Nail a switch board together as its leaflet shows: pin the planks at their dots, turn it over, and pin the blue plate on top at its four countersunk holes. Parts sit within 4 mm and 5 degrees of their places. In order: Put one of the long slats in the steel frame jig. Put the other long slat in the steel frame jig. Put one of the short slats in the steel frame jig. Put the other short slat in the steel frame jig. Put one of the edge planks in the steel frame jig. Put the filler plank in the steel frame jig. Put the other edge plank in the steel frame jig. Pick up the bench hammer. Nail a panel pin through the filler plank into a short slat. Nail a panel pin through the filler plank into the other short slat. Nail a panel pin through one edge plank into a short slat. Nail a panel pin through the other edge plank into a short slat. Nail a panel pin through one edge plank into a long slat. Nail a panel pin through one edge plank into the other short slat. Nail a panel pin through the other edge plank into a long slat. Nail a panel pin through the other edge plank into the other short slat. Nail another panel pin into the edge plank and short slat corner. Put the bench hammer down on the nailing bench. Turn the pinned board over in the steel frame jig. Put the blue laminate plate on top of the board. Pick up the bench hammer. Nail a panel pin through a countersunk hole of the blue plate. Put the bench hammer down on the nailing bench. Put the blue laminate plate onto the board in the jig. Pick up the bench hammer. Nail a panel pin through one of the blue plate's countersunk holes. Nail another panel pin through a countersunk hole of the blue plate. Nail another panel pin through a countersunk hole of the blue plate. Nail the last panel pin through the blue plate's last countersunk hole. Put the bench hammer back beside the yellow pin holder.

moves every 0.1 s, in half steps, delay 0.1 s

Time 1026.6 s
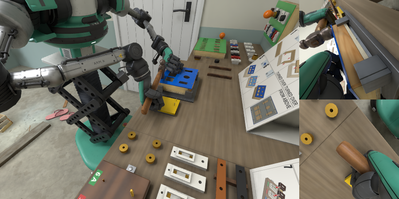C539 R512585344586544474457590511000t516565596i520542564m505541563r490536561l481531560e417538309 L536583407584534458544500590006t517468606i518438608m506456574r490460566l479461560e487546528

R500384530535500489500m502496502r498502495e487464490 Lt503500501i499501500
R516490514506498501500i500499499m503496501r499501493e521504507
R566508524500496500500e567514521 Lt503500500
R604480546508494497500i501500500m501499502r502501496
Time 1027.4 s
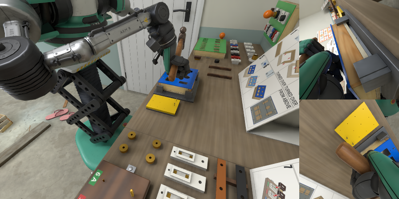C539 R536561360590542488463588529000t516565596i521542563m505541563r492537561l481532560e435533314 L537583407584534458544500590006t517468606i518438608m506456574r490460566l479461560e487546528

R522490510507498499500r498501492
hold
hold
R497498501
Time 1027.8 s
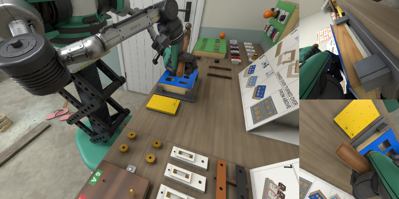C539 R540559362590542489463588529000t516564596i521542564m505541562r491536561l481532560e440532318 L537583407584534458544500590006t517468606i518438607m506456574r490460566l479461560e487546528

L500500500t502498500i500502500
R501500498 L498478499t501498500i500501500
R502500495504502502500 L493454497499498497500i500501500m500500498r500500498l500500498
R504502491501504503500 L476448485499486493500t499499500i500501500m500500497r500500497
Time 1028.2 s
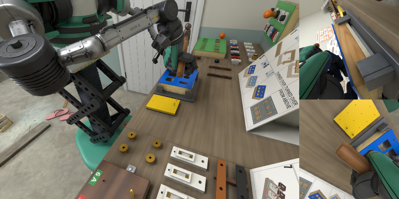C539 R540559361590541489463588529000t516564596i521542564m505541562r491536561l481532560e440532317 L537580407584534459544500590004t518466606i518439608m506456574r490460566l479461559e488545528

R504502491499504502500 L456462470499474488500m500500497l500500498
R505504489499504502500 L444478463496466485500t499501500m500500502r500500502l500500502e483586449
R507506488497506503500 L442488462496464483500t500499500i500502500m500500501r500500501l500500501e472598433
R511506485497506503500 L442494462496464483500t500501500i500501500m500500503r500500502l500500502e463602420
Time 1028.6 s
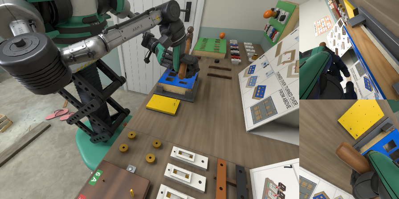C539 R542561359590542485463589527000t516564596i521542564m505541562r491536561l481532560e441532318 L529573402593526474527499596003t517466606i518440608m506456572r490460565l479461559e486553523

R511508485497506503500 L443494460496464483500t500499499i500502499m500500499r500500499l500500499e455598408
R510508482497506503500 L450496445496466485500t500500501i500499500m500500502r500500501l500500501
R509508484497506503500 L458498427497472486500m500500501
R509506484497506503500 L475502406498486490500t500500501i500499501
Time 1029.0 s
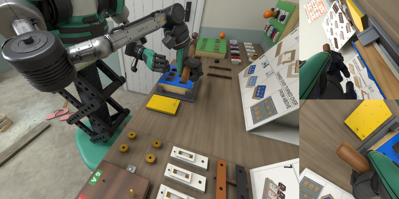C539 R544563355588542478463590522000t516564596i521542564m505540562r491536561l481532560e444531320 L519572393599516496504500600002t517466606i518441607m506457573r490460565l478461559e478572505

R508506486497506503500 L495506395500498496500
R507504488498506504500 L509508390500506500500
R507504490499506502500 L511510389500510500500e513498405
R505504489500504500500 L511522396500510500500e513492416
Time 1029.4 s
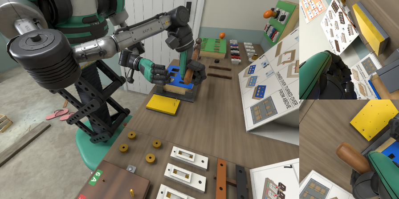C539 R546565352586543472461590519000t516564596i521542564m505540562r491536561l481532560e446531321 L518573372599513499501500600003t517466607i518440608m506457574r490460566l478461560e475580482

R504504491500504500500 L508540407500508500500
R503502493 L507562440499506502500
R504500495502502501500 L503576473
R503500497 L502570496
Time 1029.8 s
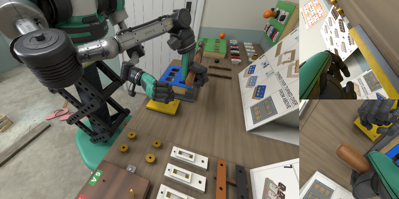C539 R547566350585542468462591517000t516564596i521542564m505540562r491536561l481532560e447531322 L520582356599513496504500600003t517466607i518440608m506457574r490460566l478461560e476579467

R501500498504502502500 L499550502
L501526503500502500500
L500510500
hold
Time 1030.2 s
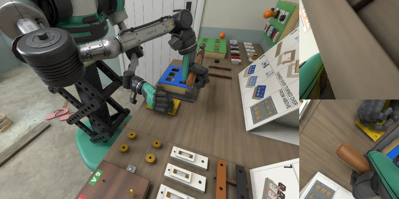C539 R548566349585542467461591516000t516564596i521542564m505540562r491536561l481532560e448531323 L520591356599513494506500600003t517466607i518440608m506457574r490460566l478461560e474580467

hold
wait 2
L504500500
L507502499
L509502500
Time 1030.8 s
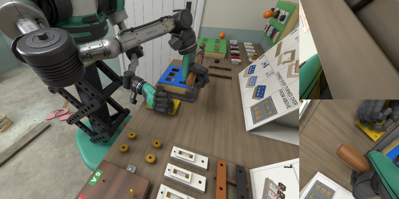C539 R548566349585542467461591516000t516564596i521542564m505540562r491536561l481532560e448531323 L520592356599513494506500600003t517466607i518440608m506457574r490460566l478461560e474579467

L506502501
hold
hold
hold
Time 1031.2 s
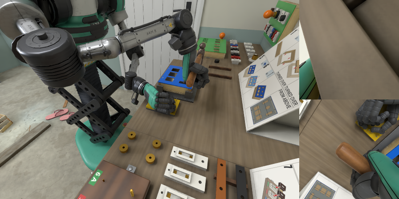C539 R548566349585542467461591516000t516564596i521542564m505540562r491536561l481532560e448531323 L521592356599513494506500600003t517466607i518440608m506457574r490460566l478461560e474579467

Lt500495500i500506500
hold
Li501506500
L500498500i501505499
hold
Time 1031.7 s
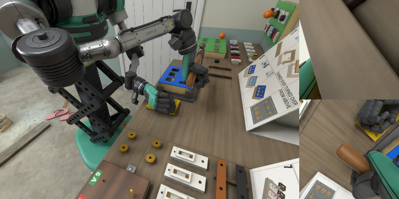C539 R548566349585542467461591516000t516564596i521542564m505540562r491536561l481532560e448531323 L521592356599513494506500600000t517461607i519446609m506457574r490460566l478461560e474579467

Lt500497499
Lt500500499
Lt500500499m500500499r500500499l501500498
Lt500499499i500502499m500500498r500500498
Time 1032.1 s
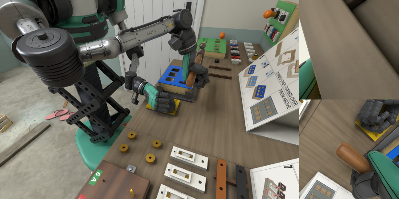C539 R548566349585542467461591516000t516564596i521542564m505540562r491536561l481532560e448531323 L522592356599513494506500600000t517461606i519448608m506457574r490460566l478461560e474579467

Lm500500497r500500497
Ll500499498
R500496500
R506494501507498499500 L497496501m500500499
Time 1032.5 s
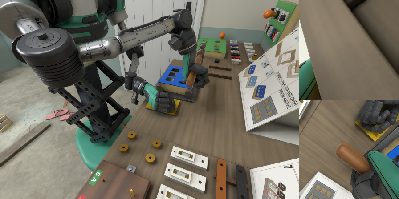C539 R548566349585542467461591516000t516564596i521542564m505540562r491536561l481532560e448531323 L522592356599513494506500600000t517461606i519448608m506456571r490460563l479460557e474579467

R515490500510496498500 L497492501
R526486500512494497500 L497484501
R532484497515494496500 L497472501
R538482497518492495500 L499446502
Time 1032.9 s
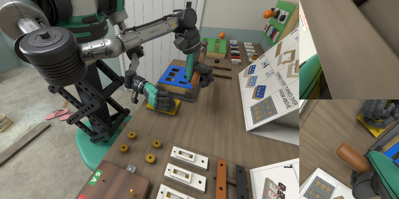C539 R552565349586542471462591517000t516564596i521542564m505540562r491536561l481532560e449530324 L521590356599513494506500600000t517460606i519449608m506456570r490460563l479460557e474579467

R543480497519492495500 L504424506e521490503
R545480498519490495500 L525424528500496500500e528488516
R543482497519492495500 L548444554500490500500e529490534
R536484498517492496500 L566470575499486502500
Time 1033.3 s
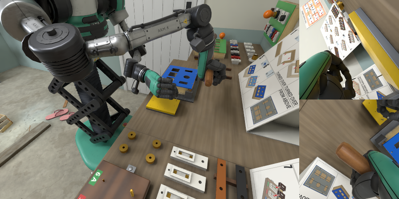C539 R561562349589541480464590523000t516564596i521542564m505540562r491536561l481532560e452530326 L524577359599513496504500600000t517460606i519449608m506456570r490460563l479460557e478578468

R531484498515492496500 L571486581499486502500
R527486499512494497500 L568498580500486500500
R522488499512496497500 L559504569500488500500
R515490500512496499500 L538516543
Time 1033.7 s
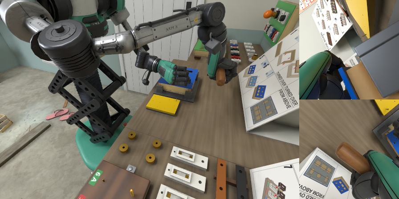C539 R568559348591540486465589527000t516564596i521542564m505540562r491536561l481532560e455529329 L538575375599514505495500600000t517460606i519449608m506456570r490460563l479460557e482576479

R512490499 L519522521500496500500
R504494500507498499500 L504518506
hold
hold
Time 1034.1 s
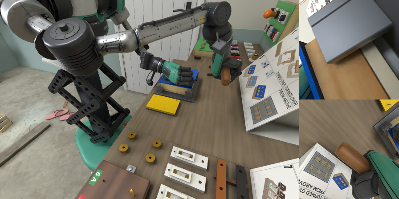C539 R570558348591539489465589529000t516564596i521542564m505540562r491536561l481532560e456528331 L542578380599514507492500600000t517460606i519449608m506456570r490460563l479460557e482576483

R497496501505500502500
hold
R499496502
hold
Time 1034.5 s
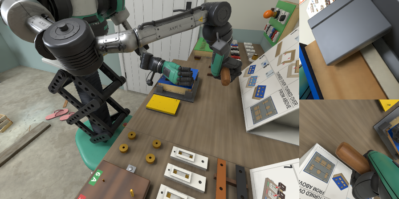C539 R570559348591540489465589529000t516564596i521542564m505540562r491536561l481532560e456528331 L542578380599514507492500600000t517460606i519449608m506456570r490460563l479460557e482576483

L498500499497500503500i500502499r500499499
L499504497490500507500m500500499
L499506497488500508500l500500499
L501506498
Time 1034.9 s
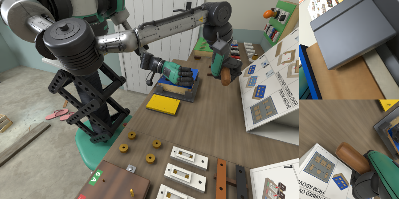C539 R570558348591540489465589529000t516564596i521542564m505540562r491536561l481532560e456528331 L542579379598518507492504600000t517460606i519449608m506456570r490459562l479460556e481576483

L500504500
hold
L497504501
L497506501
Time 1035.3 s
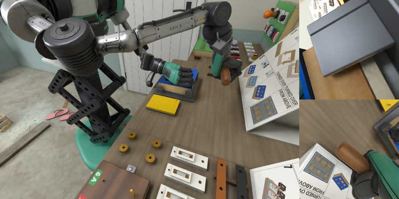C539 R570558348591540489465589529000t516564596i521542564m505540562r491536561l481532560e456528331 L543580379598519507492506600000t517460606i519449608m506456569r490459562l479460556e481577483

L498508499
L500508500
L500508500
L499510502
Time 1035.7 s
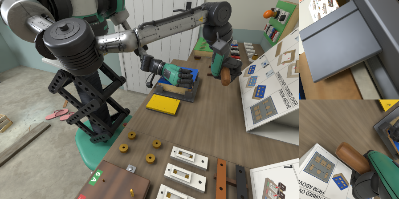C539 R570559348591540489465589529000t516564596i521542564m505540562r491536561l481532560e456528331 L542582379598519507492506600000t517460606i519449608m506456569r490459562l479460556e480577483

L497508501
hold
hold
R468490484497502503500
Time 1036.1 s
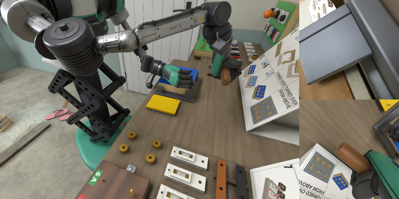C539 R570558348591540489465589529000t516564596i521542564m505540562r491536561l481532560e456528331 L542582379598519506492506600000t517460606i519449608m506456569r490459562l479460556e480577483

R436484468489504506500
R410478452482504507500
R404478449481504509500
R413480455481504509500
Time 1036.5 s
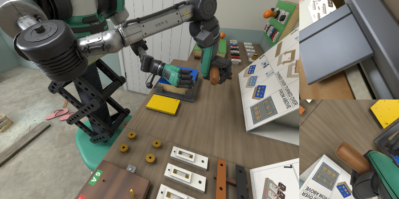C539 R557556341590540482463591519000t516564596i521542564m505540562r491536561l481532560e449528324 L542582379598519506492506600000t517460606i519449608m506456569r490459562l479460556e480577483

R432484466486504507500
R460488481
R483514488503502503500
R491624481505502502500
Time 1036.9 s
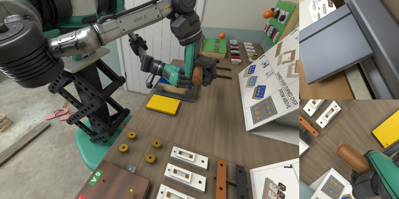C539 R545553335588541476460591509000t516564596i521542564m505540562r491536561l481532560e440526316 L542582379598519506492506600000t517460606i519449608m506456569r490459562l479460556e480577483

R486704472e468568499
R491566492i499500500m500500502r499502498
R509352519m501499502r499503497
R510330526i498501500m501498502r499503498 L499504502
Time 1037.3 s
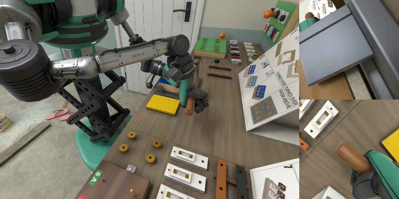C539 R544571332587542475459591510000t516564596i521542564m505541563r490537561l481532560e436534316 L542582379598519507492506600000t517461606i519449608m507456569r490459562l479460556e480577483

R509432519506498501500i498501499m502497502r499502496
R541510522515498500500i499500499m502496502r498502495
R581510540527496494500i500499499m503496501r498501493
R598504556532494492500
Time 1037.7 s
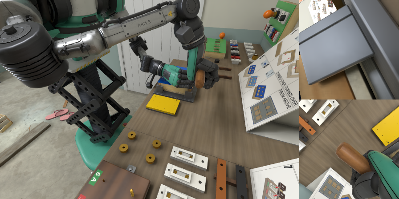C539 R550557337588542478460591514000t516564595i519542563m505541562r490537561l481532560e442527317 L542582379598519507492506600000t517460606i519449608m507456569r490459562l479460556e480577483

R592502555530494491500
R572500545526496492500i501500501m500500502r501501497
R551498529520496494500i502500500m500499502r501503496
R526496516514498497500i502500500m500498502
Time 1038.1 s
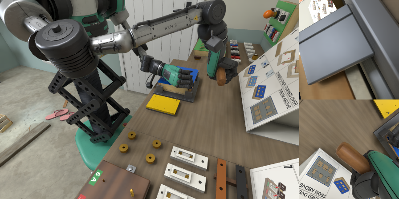C539 R567558347591540487464590526000t516565595i520542564m505541563r490537561l481532560e454529328 L542582379598519506492506600000t517460606i519449608m507456569r490459562l479460556e480577483

Ri502500500m501497502r500502495
R501496503m502496502r500502494
Ri500499499m503496501r499501493
hold
R482494492502500501500
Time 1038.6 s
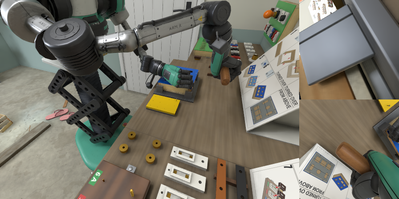C539 R570558348591540489465589528000t515564596i522542564m505541562r491537561l481532560e456528331 L542582379598519506492506600000t517460606i519449608m507456569r490459562l479460556e480577483

R454488476494502504500
R424482458486504507500
R406480450481504509500
R408480451481504509500e442480444
